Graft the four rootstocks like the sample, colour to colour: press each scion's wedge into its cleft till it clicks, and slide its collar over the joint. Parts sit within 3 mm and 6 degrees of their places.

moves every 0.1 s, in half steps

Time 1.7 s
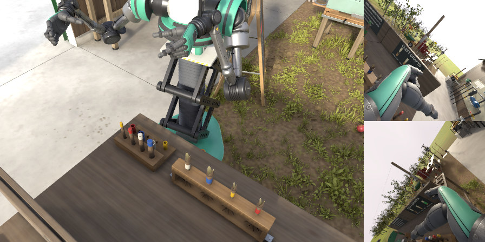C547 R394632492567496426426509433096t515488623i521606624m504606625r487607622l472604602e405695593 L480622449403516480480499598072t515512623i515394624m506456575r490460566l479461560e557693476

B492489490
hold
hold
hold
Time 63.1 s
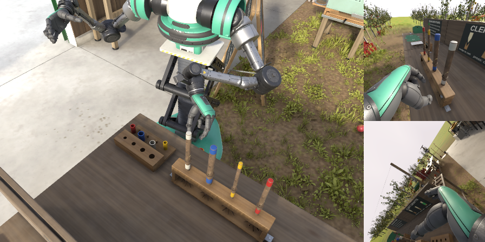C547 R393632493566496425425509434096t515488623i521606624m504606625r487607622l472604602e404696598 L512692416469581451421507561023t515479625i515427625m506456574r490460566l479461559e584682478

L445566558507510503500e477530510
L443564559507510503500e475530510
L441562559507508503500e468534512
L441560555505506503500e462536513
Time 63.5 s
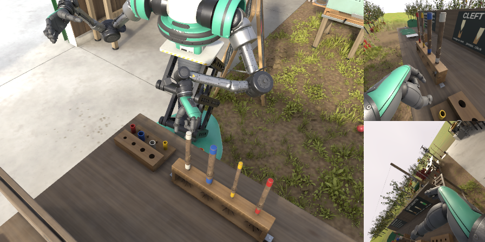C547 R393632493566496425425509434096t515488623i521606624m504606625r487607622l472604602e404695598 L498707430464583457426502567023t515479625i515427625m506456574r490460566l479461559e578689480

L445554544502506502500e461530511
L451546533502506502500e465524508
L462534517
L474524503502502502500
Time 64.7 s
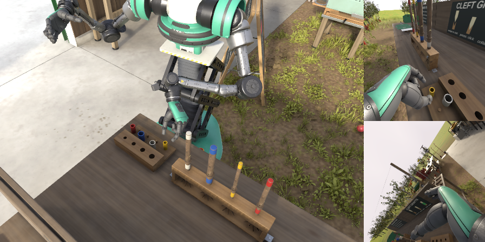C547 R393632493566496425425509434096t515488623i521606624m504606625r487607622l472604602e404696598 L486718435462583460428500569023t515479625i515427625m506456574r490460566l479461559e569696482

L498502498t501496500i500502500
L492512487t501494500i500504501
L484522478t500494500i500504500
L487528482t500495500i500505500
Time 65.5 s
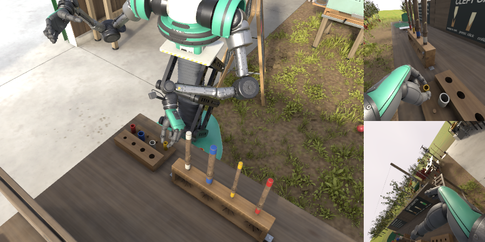C547 R393632494566496425425509434096t515488623i521606624m504606625r487607622l472604602e404696598 L483725432462583460428500569007t515468625i515437626m506456574r490460566l479461559e566697483

L500504500t499500500
Lt500498499i500502499
Lt501492498i501506498m500500499r500500499
Lt501486496i502511496m500500497r500500497l500499498
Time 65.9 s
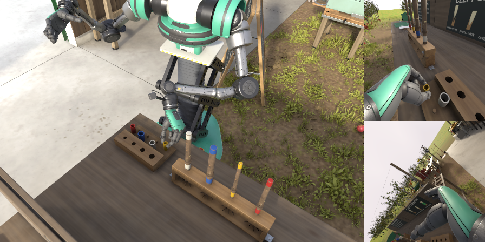C547 R393632493566496425425509434096t515488623i521606624m504606625r487607622l472604602e404696598 L483725432462584461428500569005t515468625i515439625m506456574r490460566l479461559e566697483

Lt501484495i502514496l501500497
Li502514495m500500497r500500497l501499497
Lm500500497r500500497l501499497
L502498500m500500497r500500497
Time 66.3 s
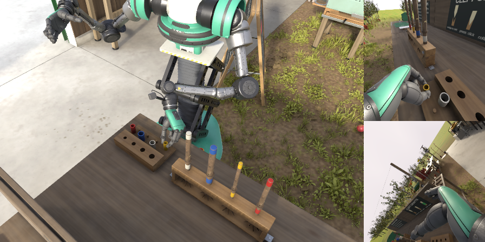C547 R393632493566496425425509434096t515488623i521606624m504606625r487607622l472604602e404696598 L483725432462584461428500569004t515466624i515439625m507456570r490460562l479460555e566698483

L502490500m500500497r500500497l500500498
L500480500m500500497r500500497l500500498
L500468500e498488488
L504460497m500500497r500499497l500499498
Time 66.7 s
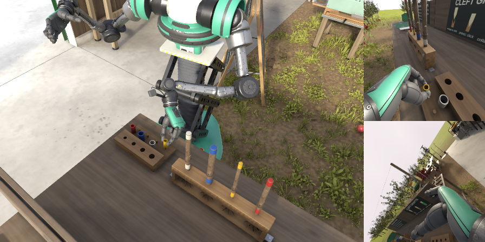C547 R393632493566496425425509434096t515488623i521606624m504606625r487607622l472604602e404696598 L484720432462584461428500569004t515466624i515439625m507456567r490460559l479460553e566696482

L517454481498500500500
L534454463m500500497
L548450449498498500500r499499499l500499499
L558446439498498502500
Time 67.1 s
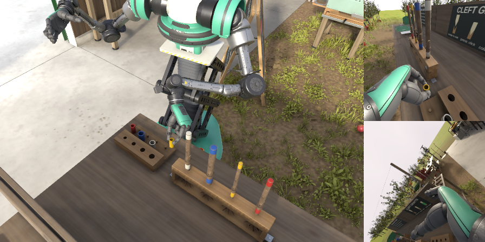C547 R393632493566496425425509434096t515488623i521606624m504606625r487607622l472604602e404696598 L491710423462583459427500569004t515466624i515439625m507456564r490458557l478459551e571692480

L564444436498498502500e549462487
L564442438498498502500e547460488
L563438440496496503500e541462491
L561438442e535464492
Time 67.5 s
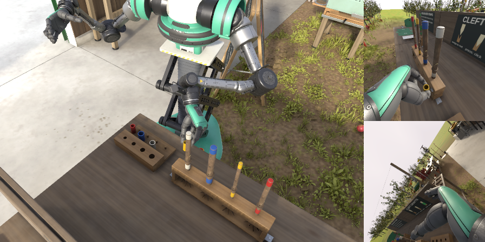C547 R393632493566496425425509434096t515488623i521606624m504606625r487607622l472604602e404696598 L505698410461582457426500567004t515466624i515439625m507456563r490458556l478458551e580684477

L559434445496496501500e533464492
L560432447496496501500
L558428449496496503500
L556424449496496503500
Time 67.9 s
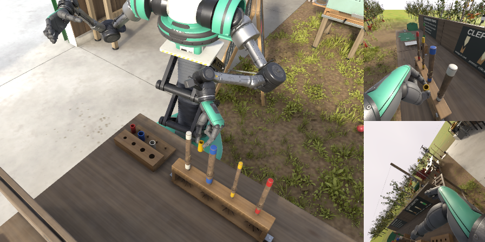C547 R393632493566496425425509434096t515488623i521606624m504606625r487607622l472604602e404696598 L517683399461580455424500565004t515466624i515439625m507456563r490458556l478458551e587677476

L552422452496496503500
L549420457
L547416457496498503500
L547414457496496503500e500464486
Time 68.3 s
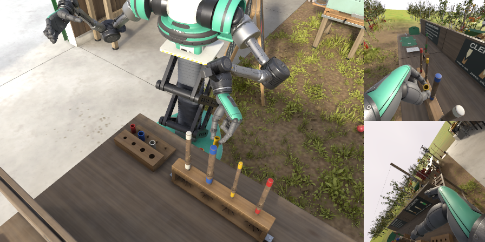C547 R393632493566496425425509434096t515488623i521606624m504606625r487607622l472604602e404696598 L528665389460578452423500564004t515466624i515439625m507456563r490458556l478458551e588671474

L543414456496496501500e493462481
L540416452496496501500
L536432441
L533448431498498502500
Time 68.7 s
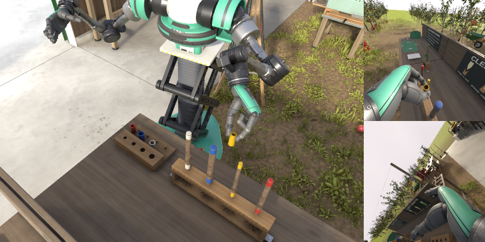C547 R393632494566496425425509434096t515488623i521606624m504606625r487607622l472604602e404696598 L536650378460577451422500563004t515466624i515439625m507456563r490458556l478458551e585663469

L527478432496498503500
L522504439
L514520455
L507522472498498500500
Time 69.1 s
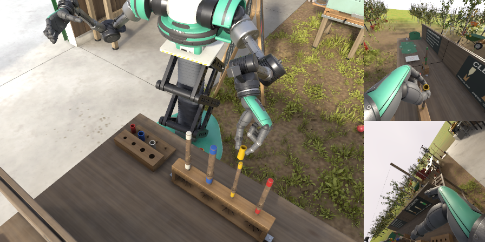C547 R393632493566496425425509434096t515488623i521606624m504606625r487607622l472604602e404696598 L540650367460576450422500562004t515466624i515439625m507456563r490458556l478458551e580661467

L504514489
L502506498
hold
hold
L500504502
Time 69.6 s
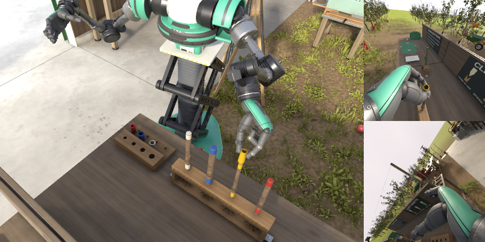C547 R393632493566496425425509434096t515488623i521606624m504606625r487607622l472604602e404696598 L541651366460576449421500561004t515466624i515439625m507456563r490458556l478458551e580662467

L503508504
L503510506500500502500
L503510504
L502510502
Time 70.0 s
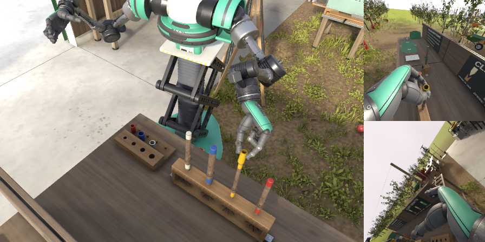C547 R393632493566496425425509434096t515488623i521606624m504606625r487607622l472604602e404696598 L541653366460576449421499561004t515466624i515439625m507456563r490458556l478458551e581663468

L502508500
L500506500
hold
L498502500t502485495m500499499r500499499
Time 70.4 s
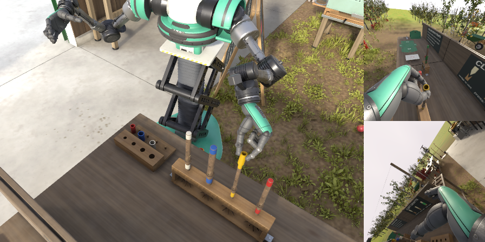C547 R393632493566496425425509434096t515488623i521606624m504606625r487607622l472604602e404696598 L541655366460576449421499561004t515466624i515439625m507456563r490458556l478458551e582664468

L498502498
L497502496504500497500
L497502496507500495500
L498502498505500495500
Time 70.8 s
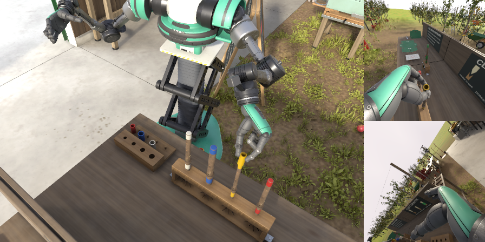C547 R393632493566496425425509434096t515488623i521606624m504606625r487607622l472604602e404696598 L541655366461578451421499561004t516466624i515439625m507455562r490457556l478458551e580663467

hold
hold
hold
L500502500506500497500t502489497i502511497
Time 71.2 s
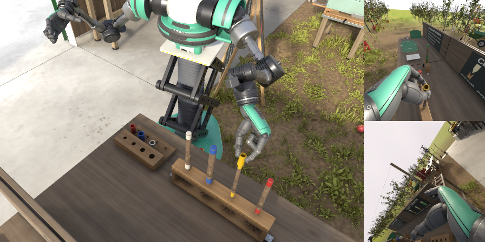C547 R393632493566496425425509434096t515488623i521606624m504606625r487607622l472604602e404696598 L541656366462579451421500561004t516466624i515439625m507455562r490457556l478458551e579663467

L500508498509500494500t501491498i501509498
L498518498509500492500t501493498i501507498
L498528498505500495500t500494498i501506498m500501501r500500501l500500501
L500536500t500495498m500501503r500500502l501501502e511506506
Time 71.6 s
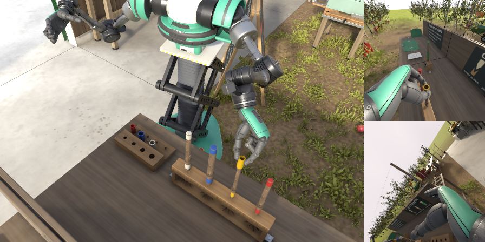C547 R393632493566496425425509434096t515488623i521606624m504606625r487607622l472604602e404696598 L541660366465583456421499561005t516467625i515438625m507455563r490457556l478458551e577662466

L502542502t500495499i501505499r500501503e514512508
L502544502t500496499i500504499m500500503l501501502e512516510
L500548502m499500503r500501502l500501502
L500550500r500500502
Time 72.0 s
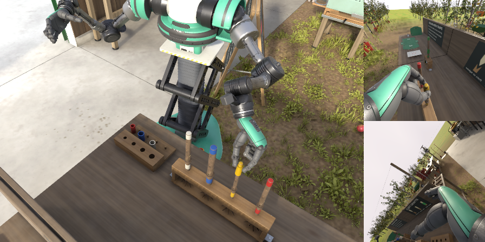C547 R393632493566496425425509434096t515488623i521606624m504606625r487607622l472604602e405695598 L541669366465583456421499561005t516467625i515438626m507456566r490459559l479460554e580666468

L500556500m500500502r500500502l500500502
L500556502t500496499m500500502
L500556502l501500501
L502550502
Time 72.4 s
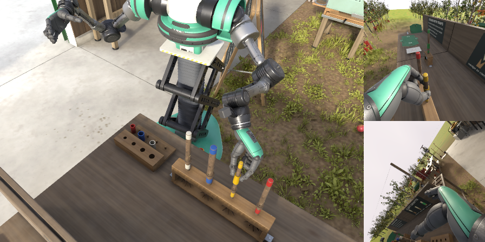C547 R393632493566496425425509434096t515488623i521606624m504606625r487607622l472604602e405695598 L541681366465583456421499561005t516467625i515438626m506456569r490458561l478460555e582670471

L500544500
L500534500i500504499m500500501r500501501
L500524502
L500512502l500500501
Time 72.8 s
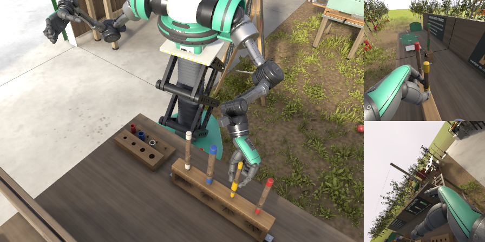C547 R393632493566496425425509434096t515488623i521606624m504606625r487607622l472604602e405695598 L541689366465583456421499561005t516467625i515438626m506456570r490459562l479460556e583673472

Lt500497499
L500500500502500500500
hold
hold
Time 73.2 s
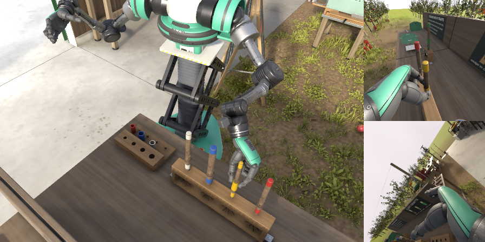C547 R393632493566496425425509434096t515488623i521606624m504606625r487607622l472604602e405695598 L541689366465583456421499561005t516467624i515438626m506456570r490459562l479460556e583673472

L500504500i500503499
L500506502t500499500i500501500
L503502504t500501500i500499500
L503496504t500502500i500499500
